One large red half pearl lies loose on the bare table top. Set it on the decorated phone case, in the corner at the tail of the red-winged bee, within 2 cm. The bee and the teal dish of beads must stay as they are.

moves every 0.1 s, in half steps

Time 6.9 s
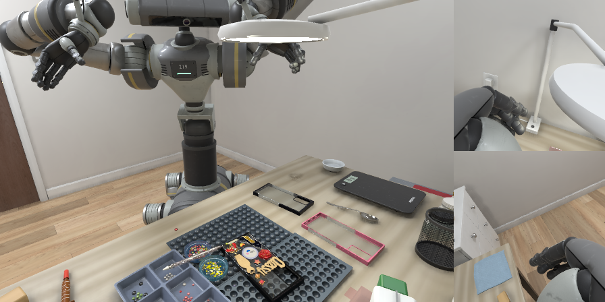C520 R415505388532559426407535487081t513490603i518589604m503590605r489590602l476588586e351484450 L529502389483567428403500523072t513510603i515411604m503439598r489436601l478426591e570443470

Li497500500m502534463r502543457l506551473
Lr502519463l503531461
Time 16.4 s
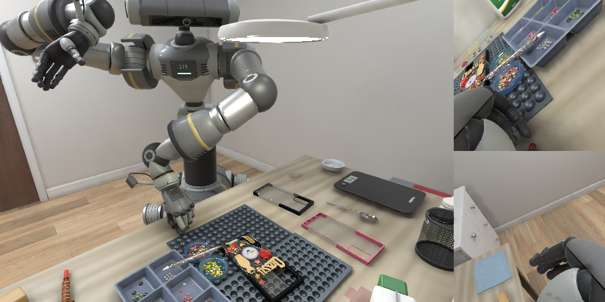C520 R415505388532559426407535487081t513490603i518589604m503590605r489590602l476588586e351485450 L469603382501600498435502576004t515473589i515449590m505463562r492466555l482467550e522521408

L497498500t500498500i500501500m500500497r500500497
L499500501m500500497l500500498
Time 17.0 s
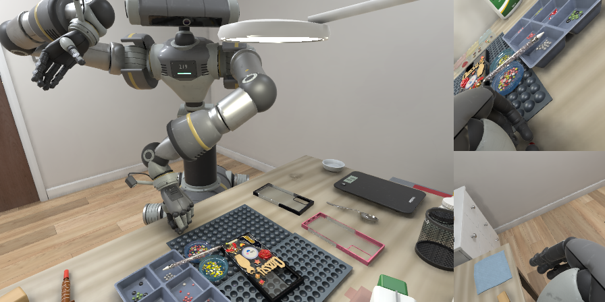C520 R415505388532559426407535487081t513490603i518589604m503590605r489590602l476588586e351484450 L469603382501600498435502576000t515469590i515452591m505464562r492466555l482467550e521521408

Lt500496501i500504501
Lt500500499i500501499l500500499
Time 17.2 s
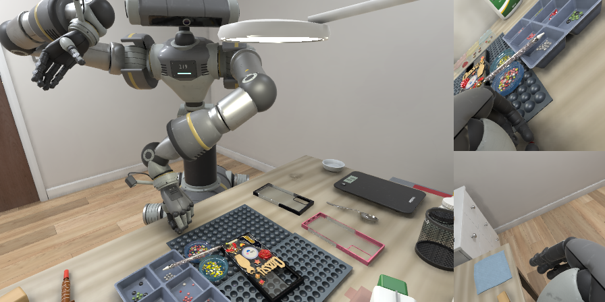C520 R415505388532559426407535487081t513490603i518589604m503590605r489590602l476588586e351484450 L469603382501600498435502576000t514469591i515452592m505463562r492466556l482467550e521520408

Lm500500498r500500498
L499504504l500500498
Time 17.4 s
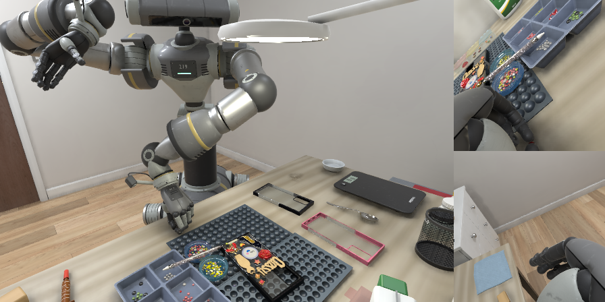C520 R415505388532559426407535487081t513490603i518589604m503590605r489590602l476588586e351485450 L469603382501600498435502576000t514469590i515452591m505463562r492466555l482467550e521520408

L493502510m500500498r500500498
L486502517
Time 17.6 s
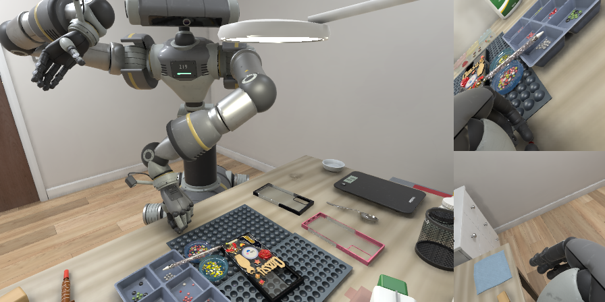C520 R415505387532559426407535487081t513490603i518589604m503590605r489590602l476588586e351484450 L469603383501600498435502576000t514469590i515452591m505463560r492466554l482467548e521521408

L480502522
L478502524
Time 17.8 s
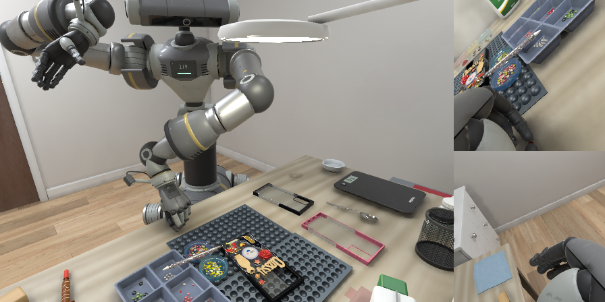C520 R415505388532559426407535487081t513490603i518589604m503590605r489590602l476588586e351484450 L466603385501600499435502576000t514469590i515452591m505463560r492466553l482467548e519521408

L478502524499500499500
L477502525
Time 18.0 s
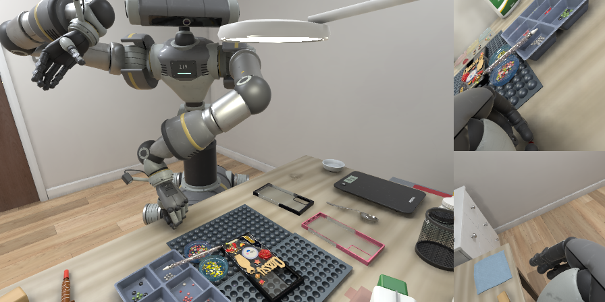C520 R415505388532559426407535487081t513490603i518589604m503590605r489590602l476588586e351484450 L464603387502600498435502576000t514469590i515452591m505463560r492466553l482467548e517522408

L478502527
L481502524
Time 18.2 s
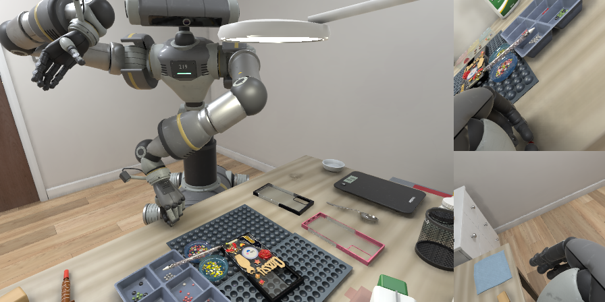C520 R415505388532559426407535487081t513490603i518589604m503590605r489590602l476588586e351484450 L462603390502600498435503576000t514469590i515452591m505463560r492466553l482467548e515523409

L483502520
L489502514499500499500
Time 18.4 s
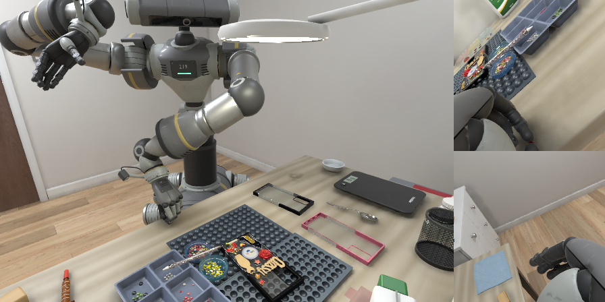C520 R415505388532559426407535487081t513490603i518589604m503590605r489590602l476588586e351484450 L460603392502600498435503576000t514469590i515452591m505463560r492466553l482467548e514523409

L491502508
L496502504
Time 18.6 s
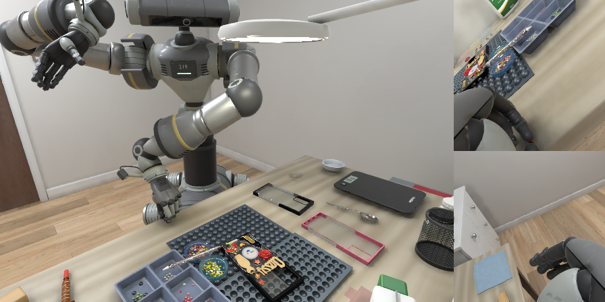C520 R415505388532559426407535487081t513490603i518589604m503590605r489590602l476588586e351484450 L459603393502600497435504576000t514469590i515452591m505463560r492466553l482467548e512524409

hold
hold
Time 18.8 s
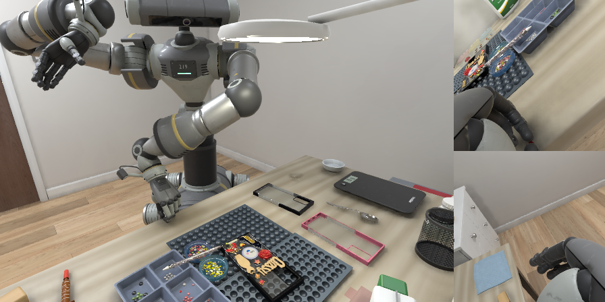C520 R415505388532559426407535487081t513490603i518589604m503590605r489590602l476588586e351484450 L459603393502600497435504576000t514469589i515452591m505463560r492466553l482467548e512524409

L496502504
L494502508
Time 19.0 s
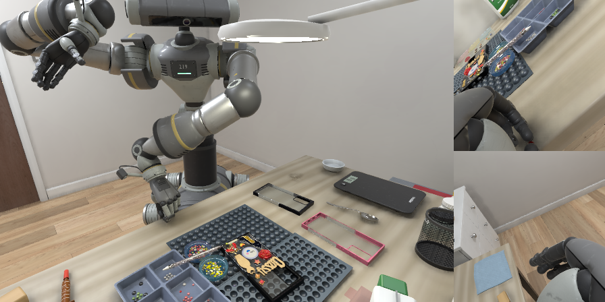C520 R415505388532559426407535487081t513490603i518589604m503590605r489590602l476588586e351484450 L458603394502600497435504576000t514469590i515452591m505463560r492466553l482467548e512524409

L494502508494500494500
L496502504487500490500
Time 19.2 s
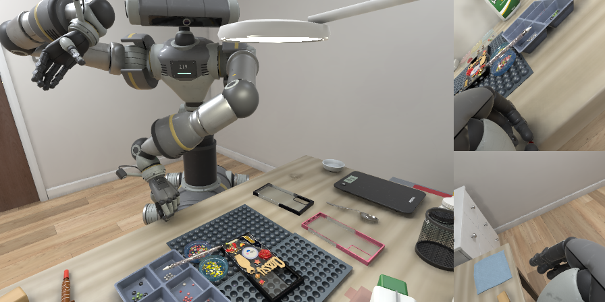C520 R415505388532559426407535487081t513490603i518589604m503590605r489590602l476588586e351484450 L458603395505600494435507576000t514469590i515452591m505463560r492466553l482467548e511524409

L496502501483500486500
L499502501485500487500m500500499r500500499l500499499
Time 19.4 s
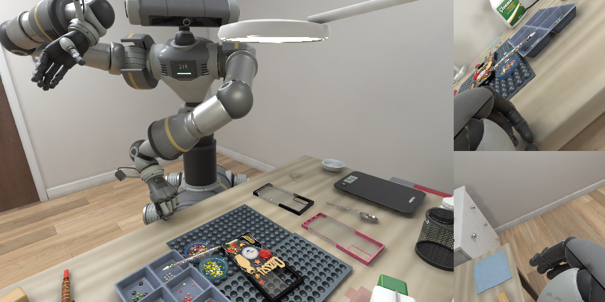C520 R415505388532559426407535487081t513490603i518589604m503590605r489590602l476588586e351484450 L458603395510599488436516575000t514469590i516453591m505463560r492466553l482467548e507525410

L499502501
L500502500500500500500
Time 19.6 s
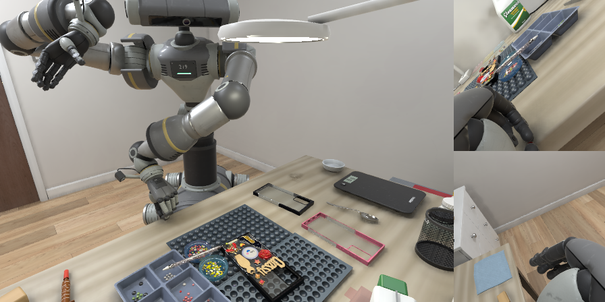C520 R415505388532559426407535487081t513490603i518589604m503590605r489590602l476588586e351484450 L458603395511598486436518575000t514469590i516453591m505463559r492466552l482466547e505525410

L501502499508500506500
L501500499513500510500
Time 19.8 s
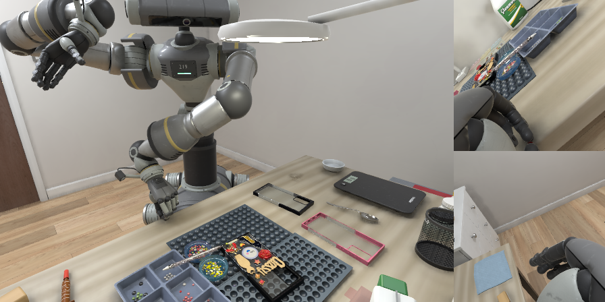C520 R415505388532559426407535487081t513490603i518589604m503590605r489590602l476588586e351484450 L458603395509599490436513575000t514469590i516453590m505463559r492466552l482466547e506525410

L501500499514500511500
L501498499514500511500
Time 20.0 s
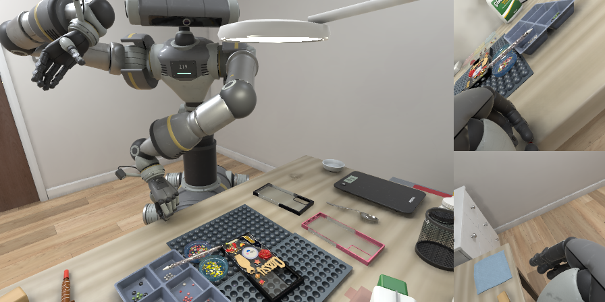C520 R415505388532559426407535487081t513490603i518589604m503590605r489590602l476588586e351484450 L458603395504600495435507576000t514469590i516453590m505463559r492466552l482466547e509524409

L503498497515500513500
L501498496517500514500
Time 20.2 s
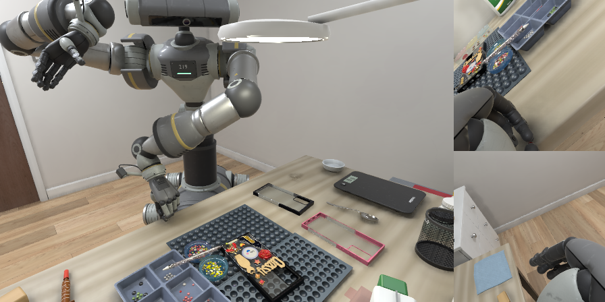C520 R415505388532559426407535487081t513490603i518589604m503590605r489590602l476588586e351484450 L458603395500600501435499576000t514469590i516453591m505463559r492466552l482466547e512524409

L504498496
L504500496
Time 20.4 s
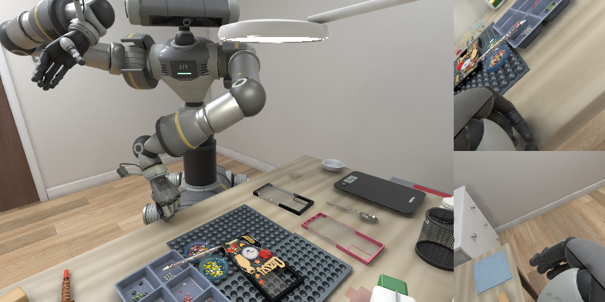C520 R415505388532559426407535487081t513490603i518589604m503590605r489590602l476588586e351484450 L458603395497600504435495576000t514469590i516453591m505463559r492466552l482466547e515523409

L503502494497500497500
L503500494492500494500
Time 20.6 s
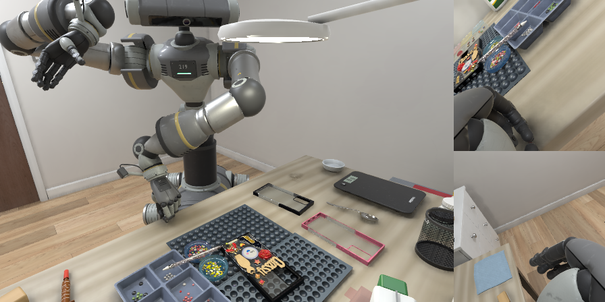C520 R415505388532559426407535487081t513490603i518589604m503590605r489590602l476588586e351484450 L459603394498600502435497576000t514469590i516453591m505463559r492466552l482466547e515523409

L503500497
hold
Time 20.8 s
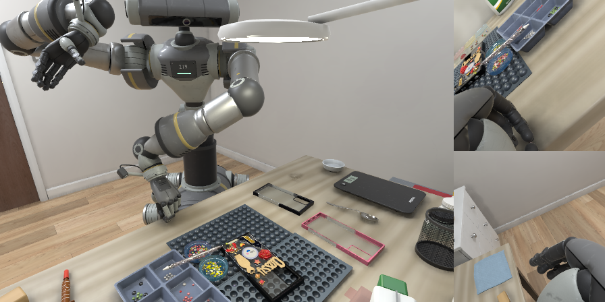C520 R415505388532559426407535487081t513490603i518589604m503590605r489590602l476588586e351484450 L459603393500600500435500576000t514469590i516453591m505463559r492466552l482466547e514523409

hold
hold
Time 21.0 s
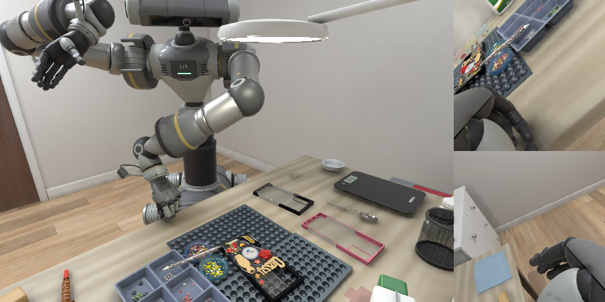C520 R415505388532559426407535487081t513490603i518589604m503590605r489590602l476588586e351484450 L459603393500600500435500576000t514469590i516453591m505463559r492466552l482466547e514523409

hold
L500502500500484500500t500499500i500501500
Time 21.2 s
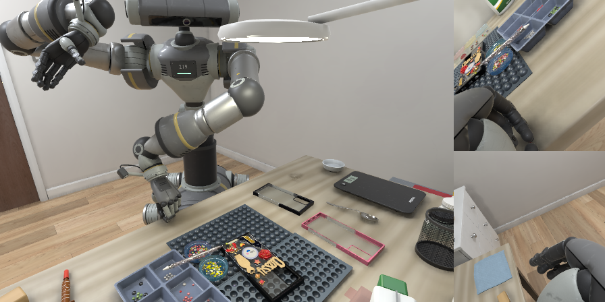C520 R415505388532559426407535487081t513490603i518589604m503590605r489590602l476588586e351484450 L459603393500600500434500575000t514469590i516453591m505463559r492466552l482466547e514523409

L500502500500464500500t500498500m500500499
L499502501500440500500r500500499l501500499
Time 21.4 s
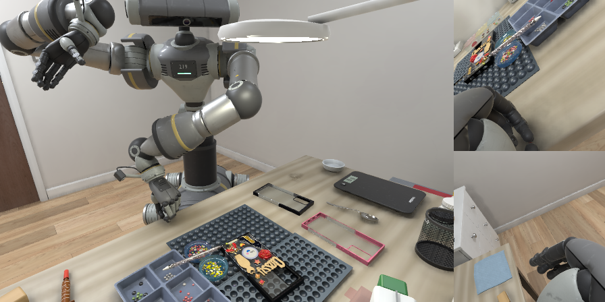C520 R415505388532559426407535487081t513490603i518589604m503590605r489590602l476588586e351484450 L459603393500600500422500563000t514469590i516453591m505463559r492466552l482466547e512525409

L499502501500418500500m500500499
L500502503501398499500m500500499e463534514
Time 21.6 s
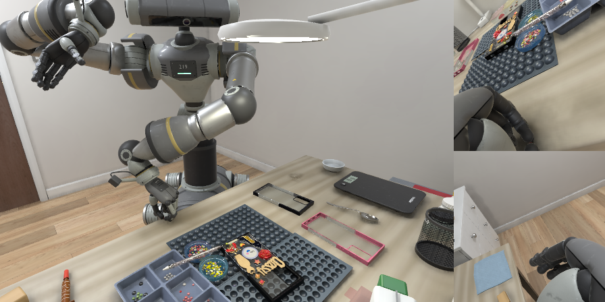C520 R415505388532559426407535487081t513490603i518589604m503590605r489590602l476588586e351484450 L459603394500600500406500534000t514469590i516453591m505463558r492466552l482466546e509529410

L500502503501388499500i500502500r500499499e460512508
L500502503500384500500e467504507
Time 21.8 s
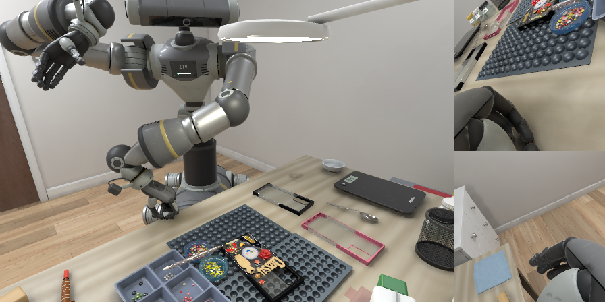C520 R415505388532559426407535487081t513490603i518589604m503590605r489590602l476588586e351485450 L459603394500600500400500492000t514469590i516453591m505463558r492465551l482466546e505530411

L499502501500382500500e480502503
L500502503500382500500
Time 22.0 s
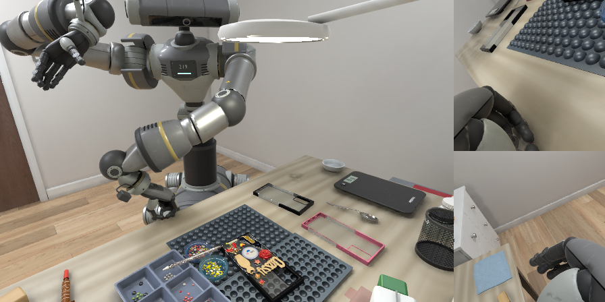C520 R415505388532559426407535487081t513490603i518589604m503590605r489590602l476588586e351484450 L459603394500600500413500451000t514469590i516453591m505463558r492465551l482466546e503531412

L499502501500382500500
L499502501500382500500
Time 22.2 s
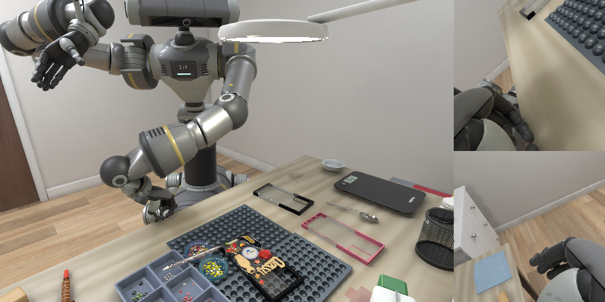C520 R415505387532559426407535487081t513490603i518589604m503590605r489590602l476588586e351485450 L459603395500600500442500418000t514469590i516453591m505463558r492465551l482466546e504533412

L499502501499382501500
L500504500499382501500e572516505
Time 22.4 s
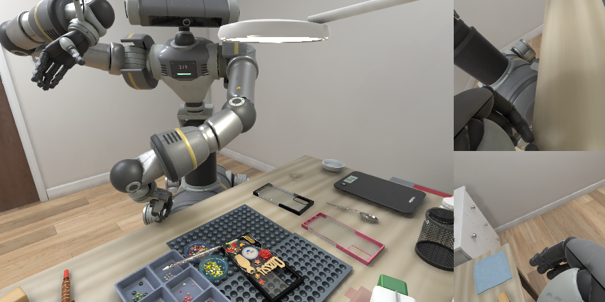C520 R415505388532559426407535487081t513490603i518589604m503590605r489590602l476588586e351485450 L458603395500600500482500402000t514469590i516453591m505463558r492465551l482466546e510536413

L499504499501382501500
L499502499501382501500e597530520
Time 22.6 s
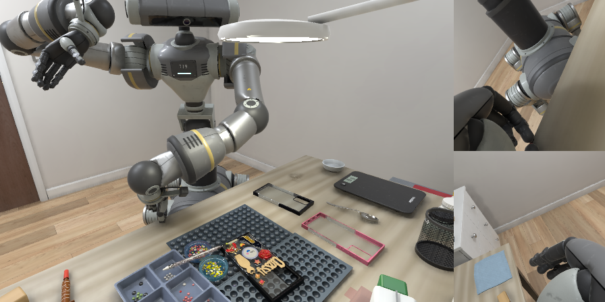C520 R415505388532559426407535487081t513490603i518589604m503590605r489590602l476588586e351484450 L458603395500600500525500403000t514469590i516453591m505463558r492465551l482466546e518537414

L500502500499384501500
L501502499499388501500
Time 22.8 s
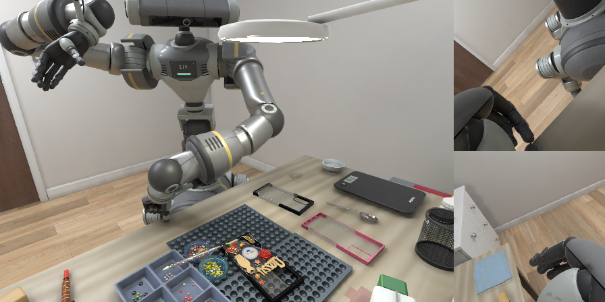C520 R415505387532559426407535487081t513490603i518589604m503590605r489590602l476588586e351485450 L458603395501600500563500422000t514469590i516453591m505463558r492465551l482466546e529540416

L499502499499400501500
L499502499499438501500
